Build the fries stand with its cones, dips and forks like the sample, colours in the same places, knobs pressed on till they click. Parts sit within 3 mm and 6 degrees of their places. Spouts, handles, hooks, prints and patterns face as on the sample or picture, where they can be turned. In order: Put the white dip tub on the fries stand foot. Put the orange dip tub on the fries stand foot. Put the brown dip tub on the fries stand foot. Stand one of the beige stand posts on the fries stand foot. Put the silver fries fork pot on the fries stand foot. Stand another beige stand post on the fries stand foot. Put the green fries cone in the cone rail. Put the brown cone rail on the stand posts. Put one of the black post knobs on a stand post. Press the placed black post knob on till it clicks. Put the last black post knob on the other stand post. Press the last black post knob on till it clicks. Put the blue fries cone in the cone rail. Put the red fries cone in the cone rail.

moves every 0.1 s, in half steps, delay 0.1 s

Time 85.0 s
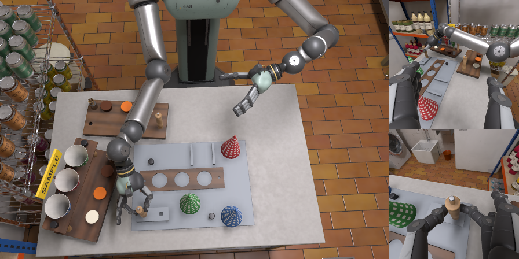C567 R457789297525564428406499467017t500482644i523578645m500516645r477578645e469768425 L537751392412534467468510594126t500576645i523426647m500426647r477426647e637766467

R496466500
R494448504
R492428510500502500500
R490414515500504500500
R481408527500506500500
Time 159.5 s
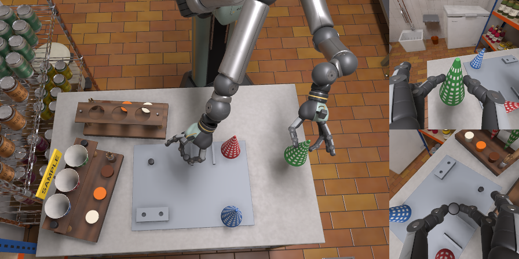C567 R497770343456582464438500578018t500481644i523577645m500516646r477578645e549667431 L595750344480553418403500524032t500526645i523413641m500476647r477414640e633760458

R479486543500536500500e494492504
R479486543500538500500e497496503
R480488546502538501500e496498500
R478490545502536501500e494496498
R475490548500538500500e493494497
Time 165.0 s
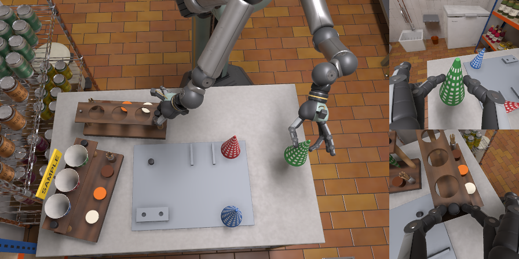C567 R471774385446582516529500596029t500476645i523598632m500522647r477596635e542664428 L595750344480553418403500524032t500526645i523413641m500476647r477414640e633760458

R502472507r500507494
R503474514r500504496
R506482522
R511492528
R511500526
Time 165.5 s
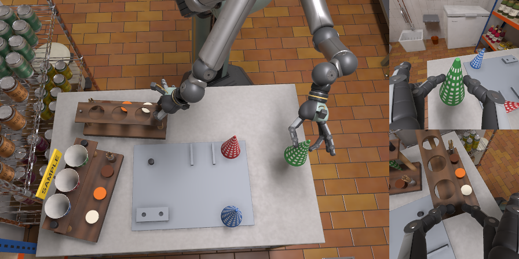C567 R472769388446582516529500596029t500476645i523602630m500522647r477602629e544661434 L595750344480553418403500524032t500526645i523413641m500476647r477414640e633760458

R507508520i500501499
R504512512
R502516507e496506488
R501514503e494506487
R500514504t500499501e497508486
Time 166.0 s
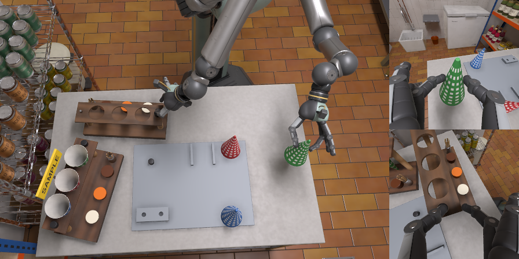C567 R473771391445582516529501596028t500477644i523601630m500522647r477602629e544661434 L595750344480553418403500524032t500526645i523413641m500476647r477414640e633760458

R500514504t500498501e499508487
Rt500497502e497506486
Rt500496502
hold
Rt500495502
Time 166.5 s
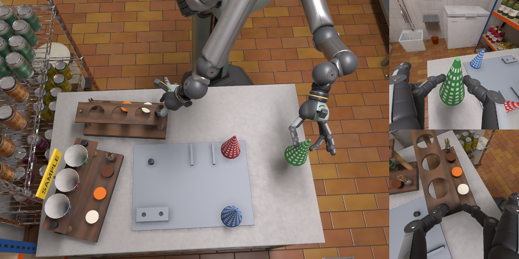C567 R473771391445582515529502596027t500478644i523601630m500522647r477602629e545661434 L596750344480553418403500524032t500526645i523413641m500476647r477414640e633760458

R499514504
R497516503t500494503
R497520503
R499524504t500494503
R499530504t500493503
R497534503
R497536503t500492503
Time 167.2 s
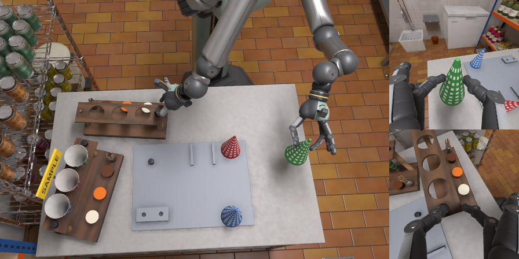C567 R473771391444582514529504595027t500478644i523601630m500522647r477602629e545662434 L596749345480553418403500524032t500526645i523413641m500476647r477414640e633760458

R497538503
R496540505t500491504
R496538505t500490504
R496536505
R497532503t500489505
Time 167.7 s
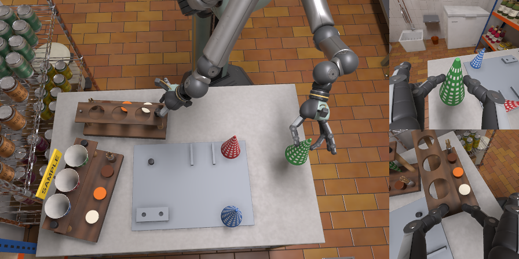C567 R473772391443581513529506595027t500477643i523601630m500522647r477602629e545662434 L596749345480553418403500524032t500526645i523413641m500476647r477414640e633760458

R497526503
R498520506t500489505
R498514506
R498510506
R496508505t500496502
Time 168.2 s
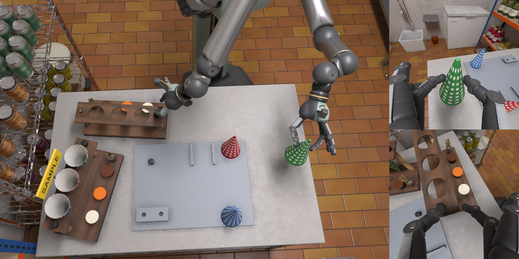C567 R473771391444582514529503596035t500469647i523601630m500522647r477602629e545661435 L596750344480553418403500524032t500526645i523413641m500476647r477414640e633760458

R496508505t500499501
R499508504t500501500
Rt500503499
R499506504t500504499
R499504504t500505499
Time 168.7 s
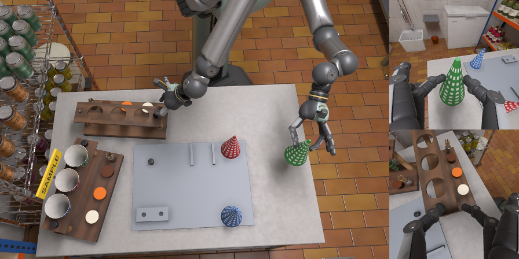C567 R473771391445582515529502596034t500470647i523601630m500522647r477602629e545661435 L595749344480553418403500524032t500526645i523413641m500476647r477414640e633760458

R499498502t500504499
R501490503t500504499
R499484504t500503499
R500484504t500502499
R501490503
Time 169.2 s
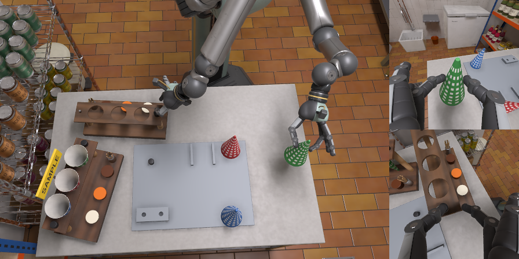C567 R473769391446582516529500596030t500475646i523601630m500522647r477602629e545660436 L595749344480553418403500524032t500526645i523413641m500476647r477414640e633760458

hold
hold
hold
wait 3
R499500504
hold
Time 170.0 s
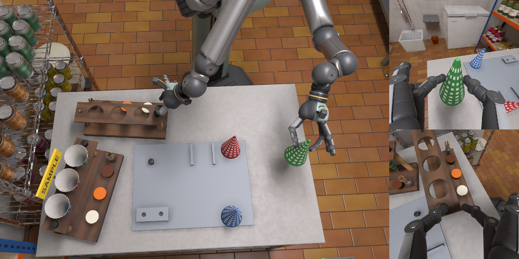C567 R473768391446582516529500596029t500476645i523601630m500522647r477602629e545660436 L595750344480553418403500524032t500526645i523413641m500476647r477414640e633760458

hold
hold
R502492501
R504486495t500499500m500502500e497498503
R512482475t500495500m500505500e495502496
R521482452e497508481
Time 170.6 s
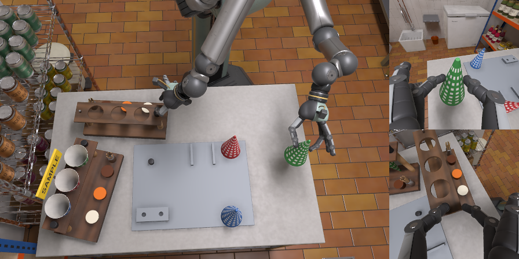C567 R474766389446582516529500596032t500475645i523601630m500524647r477602629e544660437 L595750344480553418403500524032t500526645i523413641m500476647r477414640e633760458

R529488425m500503500e495518464
R534498408e493530448
R535504400e489538440
R533506399499500502500e494548438
R530508402499502502500e501560436
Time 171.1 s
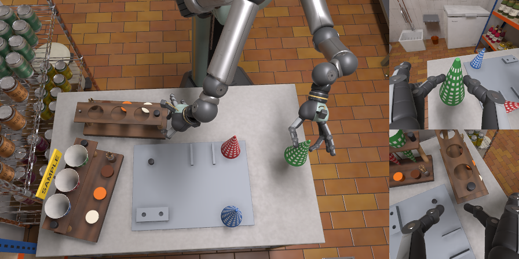C567 R482766364445582517529500596038t500471645i523601630m500527647r477602629e542667424 L595750344480553418403500524032t500526645i523413641m500476647r477414640e633760458

R527508399e496566432
R520514398e485570430
R514522403e470570428
R501536410498500499500
R485548428
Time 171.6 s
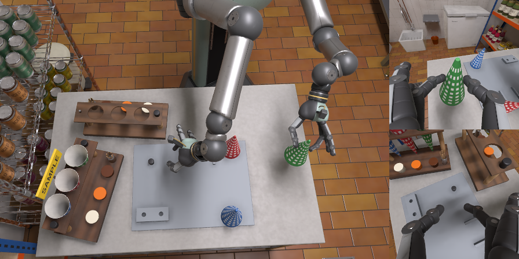C567 R486772336445582518531499595038t500471645i523601630m500527647r477602629e536685406 L595750344480553418403500524032t500526645i523413641m500476647r477414640e633760458

R468562462498500499500
R455570495
R446572528498500499500
R444566551
R447560565e514522497
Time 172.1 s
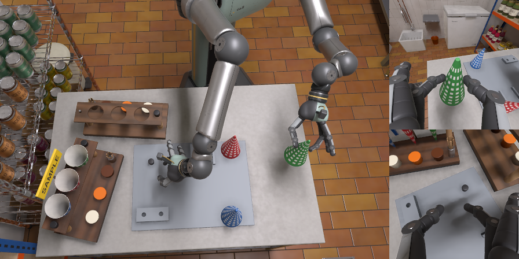C567 R473791336446582518531500595038t500471645i523601630m500527647r477602629e531695399 L595750344480553418403500524032t500526645i523413641m500476647r477414640e633760458

R455552566500502500500e515520500
R469536552
R480520535
R491508518
R497502507
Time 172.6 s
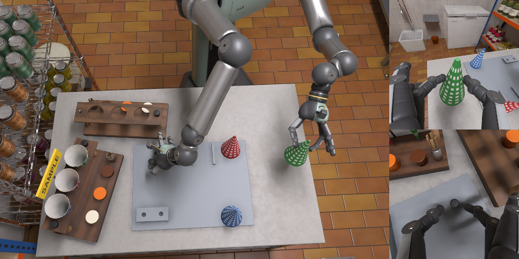C567 R466800347446582519532500595038t500471645i523601630m500527647r477602629e534698399 L595750344480553418403500524032t500526645i523413641m500476647r477414640e633760458

hold
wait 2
R499504504
R496514505t500503500m500498500
R493524506t500503499i500501499m500497499
R491532505t500507498i500499500m500490497r500497503
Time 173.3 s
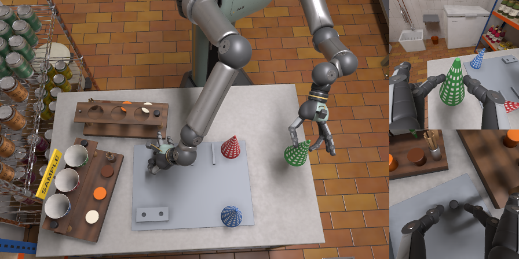C567 R465802347446582519532499595037t500472645i523601630m500526647r477602629e533700398 L595750344480553418403500524032t500526645i523413641m500476647r477414640e633760458

R491530505t500501500i500501499m500499500r500501500e502536490
R491526505t500504499i500501499m500495499r500499501e507538492
R496518505t500499501m500503502r500501499
R496510505i500504496m500502501
Rr500503497
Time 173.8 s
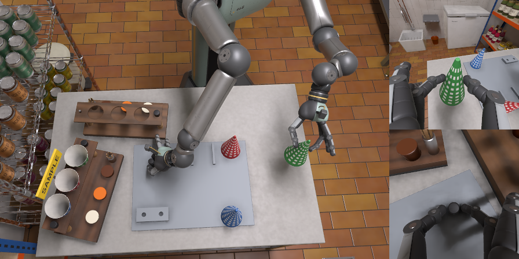C567 R463810348446582519532499595029t500475645i523599632m500522646r477600631e534706396 L595750344480553418403500524032t500526645i523413641m500476647r477414640e633760458

hold
Rt500501500i500503497m500498500r500502498
R501500503t500505500m500495500
Rt500508500m500491500
Rm500495500r500503497
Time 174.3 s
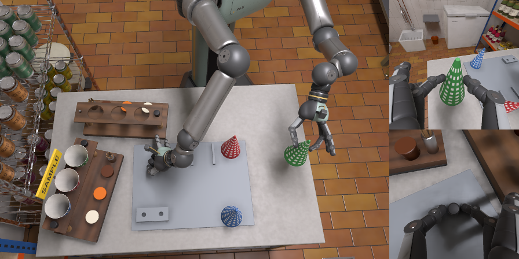C567 R462810348446582518532500595024t500477645i523599633m500519647r477600632e534706396 L595750344480553418403500524032t500526645i523413641m500476647r477414640e633760458

R500500504500500500500t500505500m500495500
R500500504t500502499m500496498r500503497
Rt500507497i500502498m500488495r500501499
Rt500511495i500498501m500481492r500498502
Rt500513495i500495504r500495504
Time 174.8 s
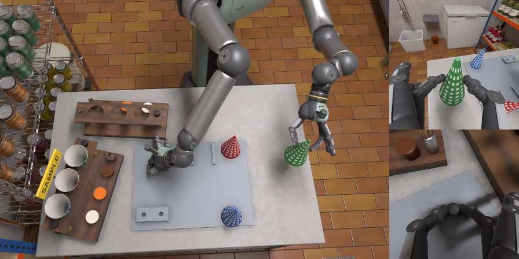C567 R462810348446582518532500595018t500480645i523597634m500516646r477598633e534707396 L595750344480553418403500524032t500526645i523413641m500476647r477414640e633760458

Ri500495504m500482493r500494505
Ri500497502r500494504
Ri500498502r500494504
Ri500498501
R500498500
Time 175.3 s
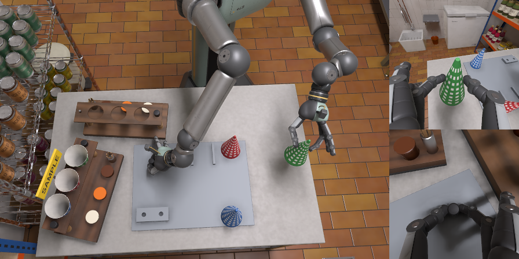C567 R463810348446582519532499595018t500480644i523590639m500516646r477592638e533706396 L595750344480553418403500524032t500526645i523413641m500476647r477414640e633760458

R500492500
R501482498
R503460493
R505436487t500510497i500503498m500485495r500501499
R504418480497502501500t500506498m500491497
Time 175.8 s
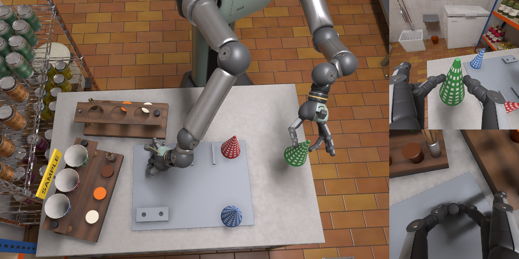C567 R463802346446582519532500595018t500480644i523585643m500516646r477585642e534702398 L595750344480553418403500524032t500526645i523413641m500476647r477414640e633760458

R499408476499504502500t500505499i500504497m500493498r500504498
R484404481500506500500i500505497
R467410491500506500500r500506496
R450418508500506500500
R437430525500504500500i500503498r500501499
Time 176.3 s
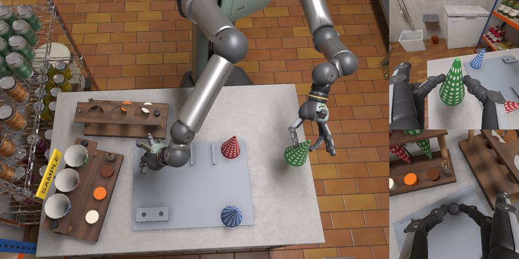C567 R457779342447582521536500593019t500480645i523589640m500516646r477589640e529691400 L595750344480553418403500524032t500526645i523413641m500476647r477414640e633760458

R425446539500506500500r500499501
R418458550500506500500
R417472558500506500500
R418480562499506502500r500501499
R420486563499506502500
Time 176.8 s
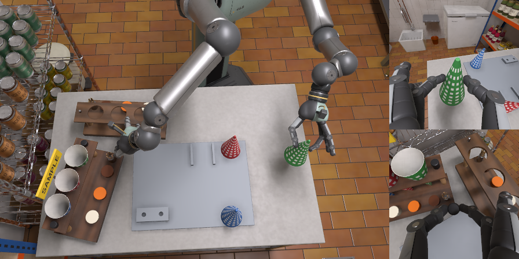C567 R435769356448582524541500591019t500480645i523589640m500516646r477589640e523685401 L595750344480553418403500524032t500526645i523413641m500476647r477414640e633760458

R421490564500506500500e467494496
R423492566502506501500e465494495
R423494571502506501500
R424496573500504500500
R427496572499504502500
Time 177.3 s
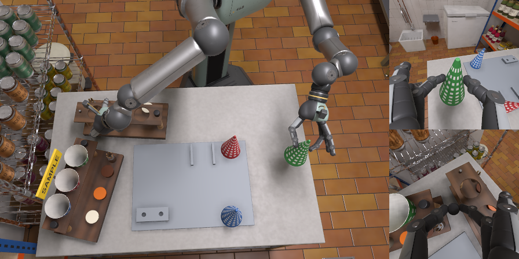C567 R414768374450582527546499589019t500480645i523589640m500516646r477586642e514683400 L595750344480553418403500524032t500526645i523413641m500476647r477414640e633760458

R436500565499504502500
R452504552
R469506535
R486506518
R497502507
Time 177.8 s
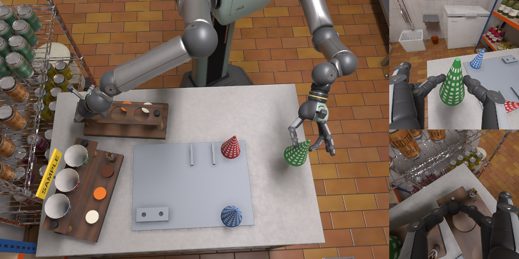C567 R402770385450582527547500588019t500480645i523589640m500516646r477586642e508685398 L595750344480553418403500524032t500526645i523413641m500476647r477414640e633760458

hold
hold
R500498504
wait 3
R497498503
R493500506
